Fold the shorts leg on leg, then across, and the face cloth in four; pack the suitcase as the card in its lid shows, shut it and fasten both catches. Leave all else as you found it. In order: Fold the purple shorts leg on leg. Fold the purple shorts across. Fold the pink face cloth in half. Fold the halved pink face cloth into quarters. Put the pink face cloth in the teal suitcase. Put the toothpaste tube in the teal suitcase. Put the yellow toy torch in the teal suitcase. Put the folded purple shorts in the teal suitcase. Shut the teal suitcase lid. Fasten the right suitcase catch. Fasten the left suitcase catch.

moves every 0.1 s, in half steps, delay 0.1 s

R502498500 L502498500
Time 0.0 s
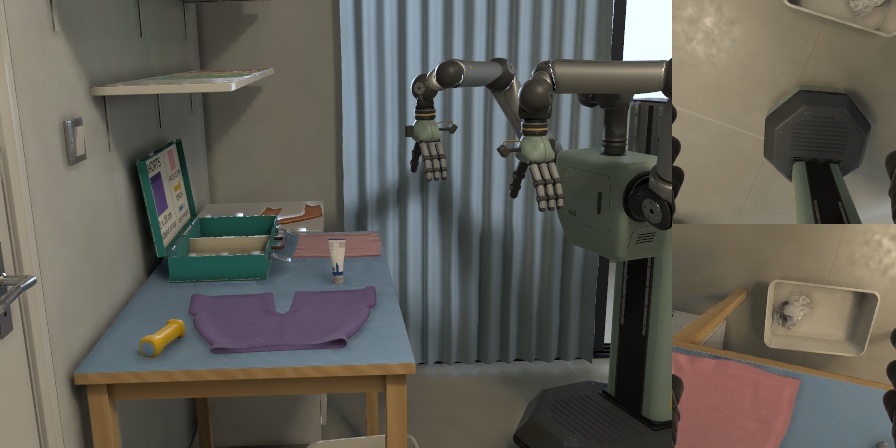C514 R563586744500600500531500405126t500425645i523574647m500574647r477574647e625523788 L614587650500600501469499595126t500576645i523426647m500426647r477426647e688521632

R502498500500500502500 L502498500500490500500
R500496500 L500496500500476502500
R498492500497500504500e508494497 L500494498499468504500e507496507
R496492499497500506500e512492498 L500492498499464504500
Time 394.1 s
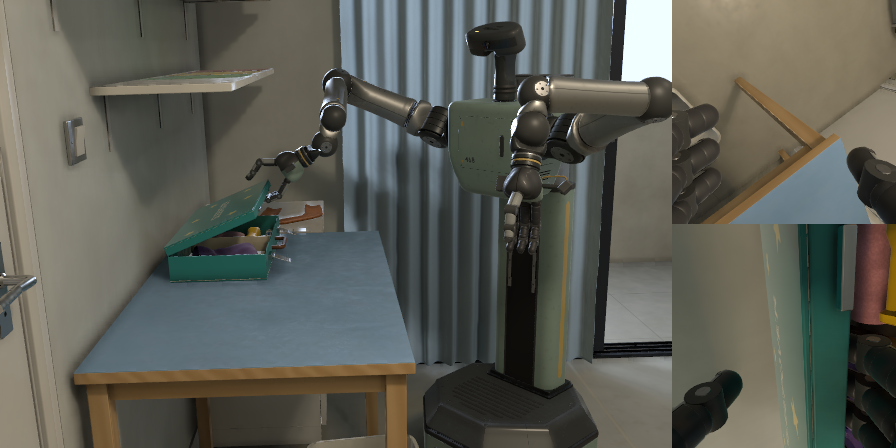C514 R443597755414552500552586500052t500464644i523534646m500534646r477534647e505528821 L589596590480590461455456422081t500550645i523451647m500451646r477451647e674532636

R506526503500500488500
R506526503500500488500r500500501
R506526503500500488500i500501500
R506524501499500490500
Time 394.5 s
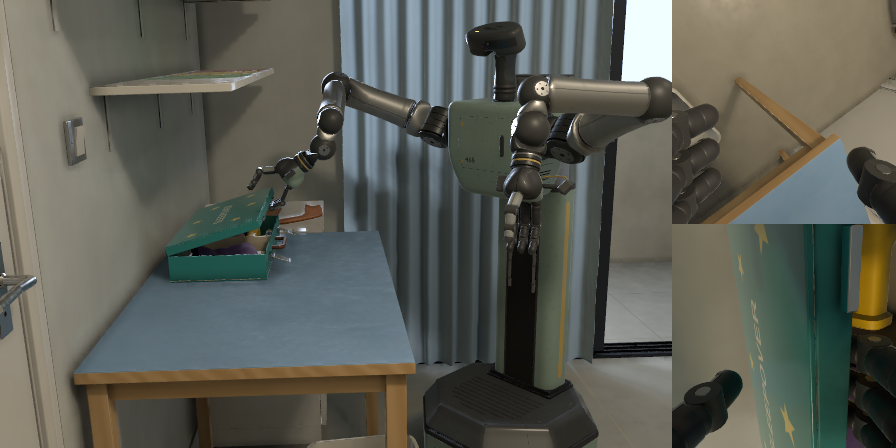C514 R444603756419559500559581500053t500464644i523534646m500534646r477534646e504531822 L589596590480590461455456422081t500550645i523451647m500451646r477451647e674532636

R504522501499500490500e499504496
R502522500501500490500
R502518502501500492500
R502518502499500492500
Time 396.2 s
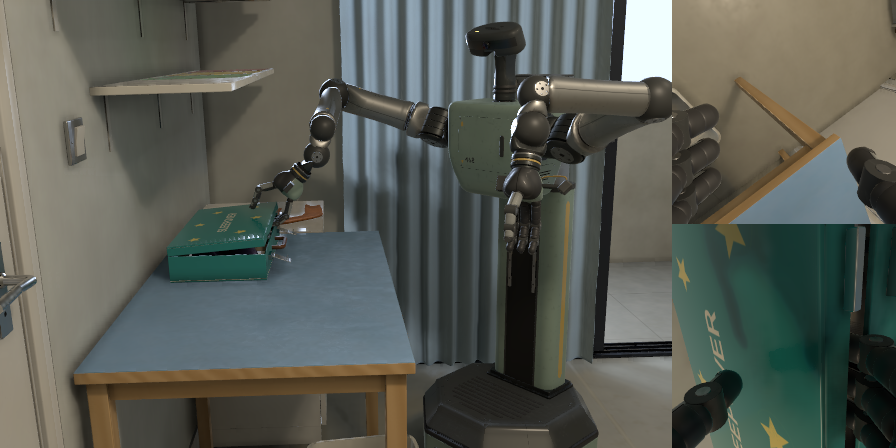C514 R446616756430572500572570500053t500464644i523535646m500535647r477535646e502536822 L589596590480590461455456422081t500550645i523451647m500451646r477451647e674533636

R508500501
R510498501500500498500
R510498501
R508500501500500498500
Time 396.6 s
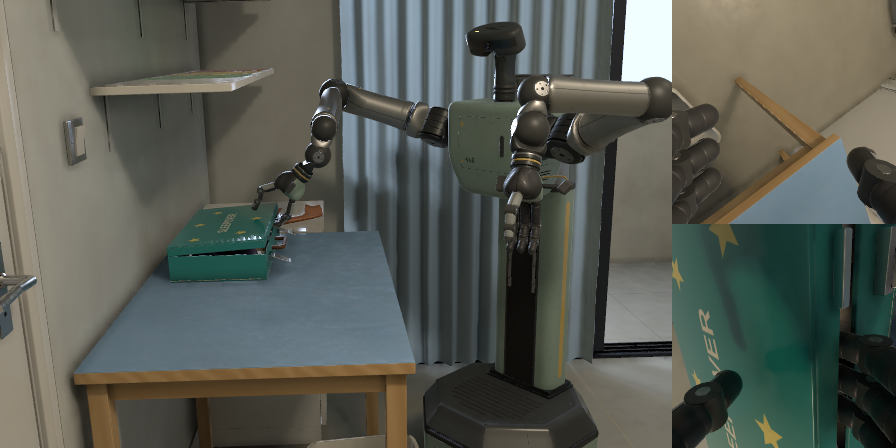C514 R447616755431572500572569500053t500464644i523535646m500535646r477534647e502536822 L589596590480590461455456422081t500550645i523451647m500451646r477451647e674533636

R508500501
R508500503
R508500503r500500499
R508502501i500499500
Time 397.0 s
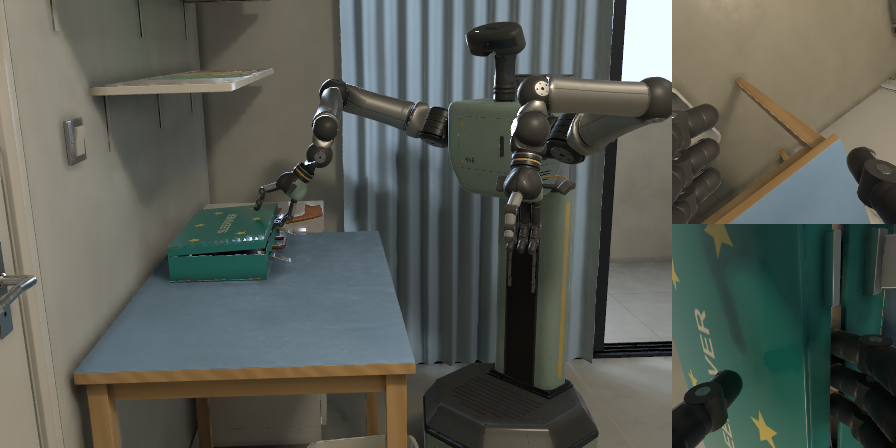C514 R449617756432573501573568500053t500464644i523535646m500535646r477534647e502536822 L589596590480590461455456422081t500550645i523451647m500451646r477451647e674533636

R508502501r500501499
R508502501i500500501
R510502503i500500501r500501500
R512502502m500501501
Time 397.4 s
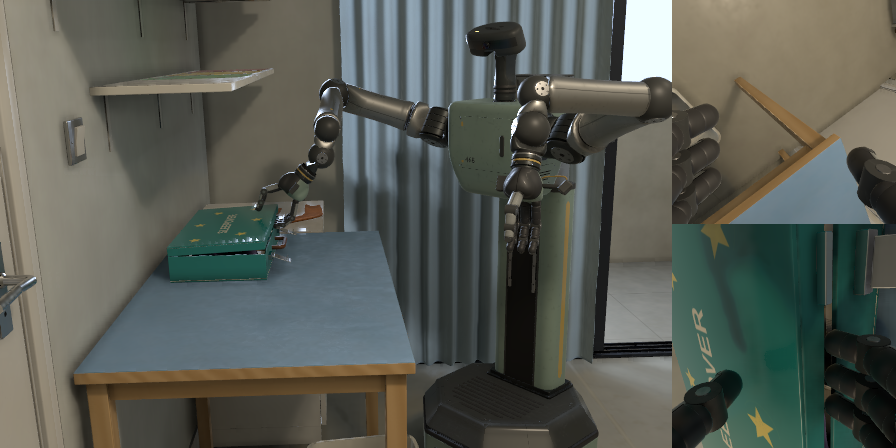C514 R450617755432573501573568500052t500464644i523533647m500534646r477534646e502536822 L589596590480590461455456422081t500550645i523451647m500451646r477451647e674533636

R512500502
R512500502
R512498502
R512498502i500501499
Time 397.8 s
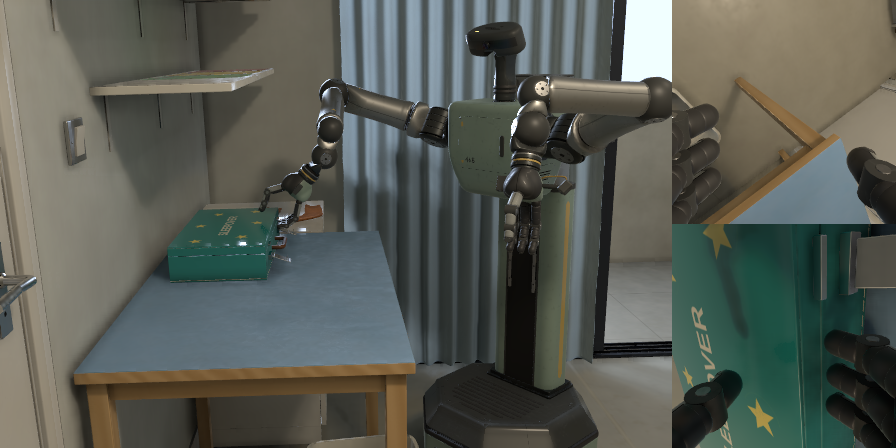C514 R453618755432573501573568500053t500464644i523534647m500535647r477534646e502535821 L589596590480590461455456422081t500550645i523451647m500451646r477451647e674533636

R510498501
hold
hold
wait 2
R509496511t500498500i500502500m500502499r500502500
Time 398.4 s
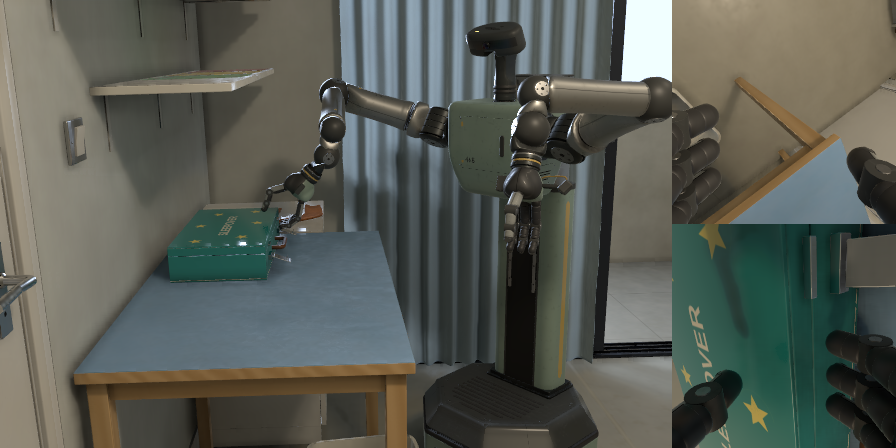C514 R454618755432573501573568500053t500464644i523535646m500535647r477534646e502535821 L589596590480590461455456422081t500550645i523451647m500451646r477451647e674533636

R517494522500500502500
R521494527499500504500t500495500i500505500m500505499r500505500
R521492525t500498500i500502500m500501500r500502500
R519492525500500502500t500495500i500504500m500504500r500504500e506494515
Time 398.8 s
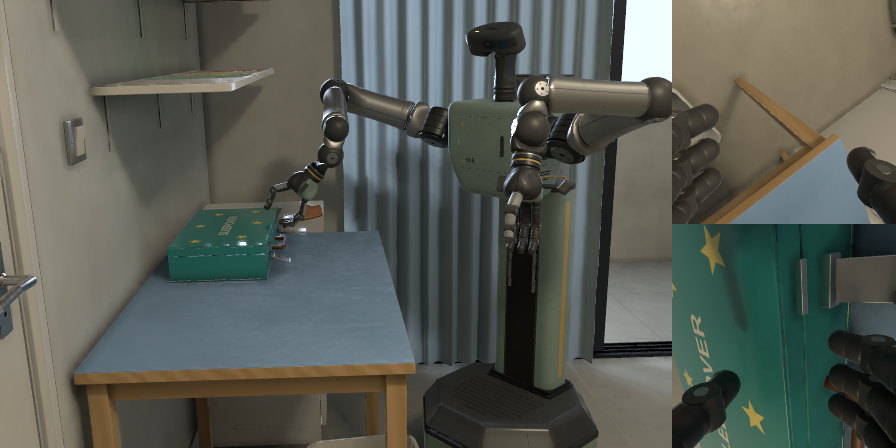C514 R457617759431572500572569500057t500462644i523537646m500537646r477537646e502535824 L589596590480590461455456422081t500550645i523451647m500451646r477451647e674533636

R517494524499500504500t500498500i500501500m500501500r500502500e508484515
R517498526t500495500i500505500m500505500r500505500
R515502526500500502500t500498500i500502500m500501500r500501500
R512504528500500502500t500496500i500504500m500504500r500504500
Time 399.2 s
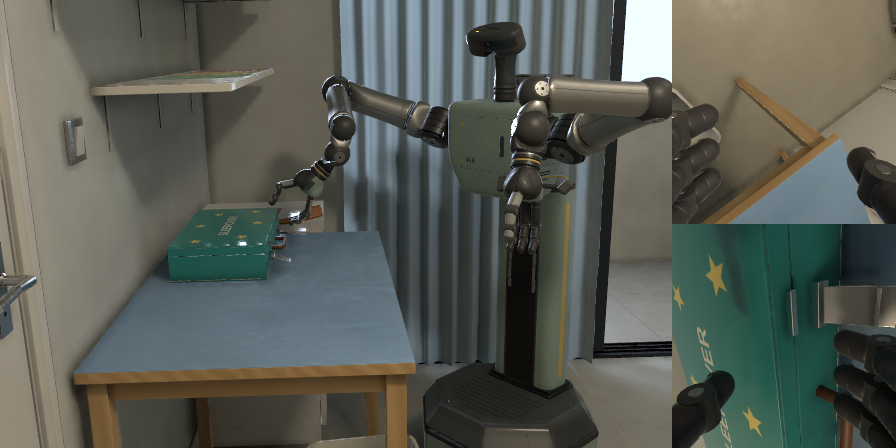C514 R461616764429570500570571500064t500459644i523540646m500540646r477540646e504534828 L589596590480590461455456422081t500550645i523451647m500451646r477451647e674533636

R512504528t500499500i500501500m500501500r500501500
R512504528500500502500t500495500i500504500m500504500r500504500
R512504528502500502500t500499500i500501500m500501500r500501500
R512504528501500504500t500496500i500504500m500504500r500504500
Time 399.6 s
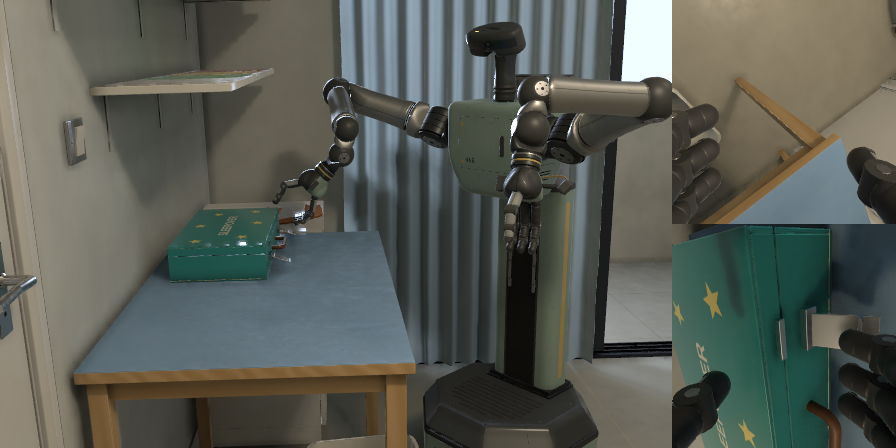C514 R464617770428569500569572500071t500455644i523544646m500544646r477543646e505536835 L589596590480590461455456422081t500550645i523451647m500451646r477451647e674533636

R513504526t500499500i500501500m500501500r500501500
R510506519t500496500i500504500m500504500r500504500
R504508513500502502500t500499500i500501500m500501500r500501500
R503512510t500496500i500504500m500504500r500504500
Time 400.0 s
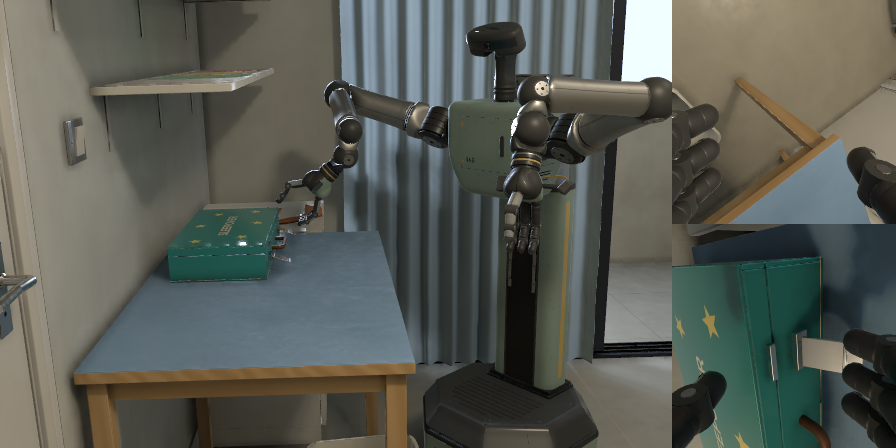C514 R465618774427568500568573500074t500453645i523546646m500545646r477545646e506538838 L589596590480590461455456422081t500550645i523451647m500451646r477451647e674533636

R501510508t500499500i500501500m500501500r500501500
R501510508t500496500i500504500m500504500r500504500
R503510510t500499500i500501500m500501500r500501500e500502502
R503510510500500502500t500496500i500504500m500504500r500504500
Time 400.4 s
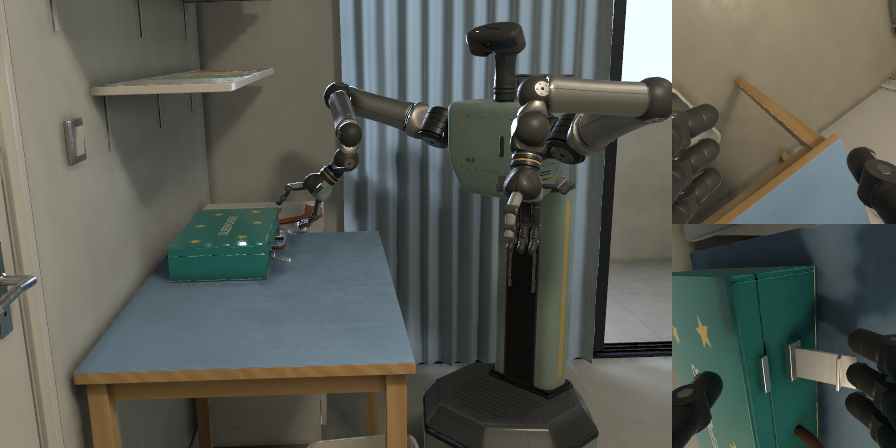C514 R465621776426568501568574500079t500451645i523548646m500548646r477548646e505539838 L589596590480590461455456422081t500550645i523451647m500451646r477451647e674533636

R503508508t500493500i500506500m500506500r500506500
Rt500490500i500509500m500509500r500509500
Rt500488500i500511500m500511500r500511500
Rt500489500i500509500m500510500r500510500
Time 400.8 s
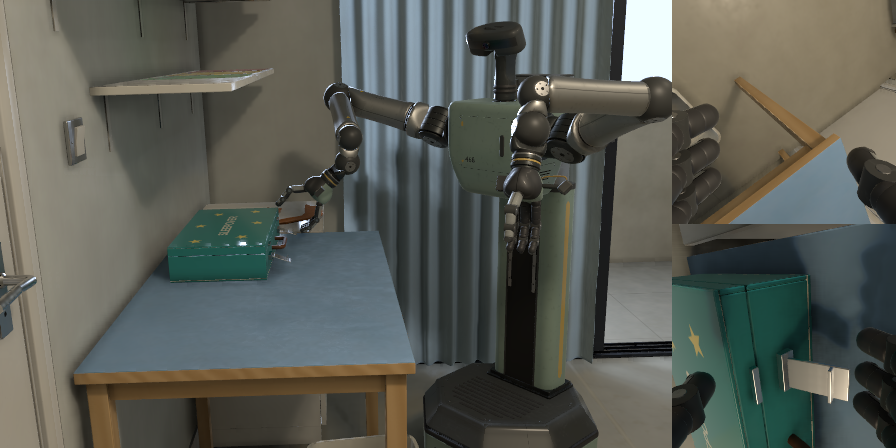C514 R466623777426567501567574500092t500445645i523555647m500555646r477555647e505540839 L589596590480590461455456422081t500550645i523451647m500451646r477451647e674532636

Ri500506500m500506500r500506500
Rt500496500
hold
hold
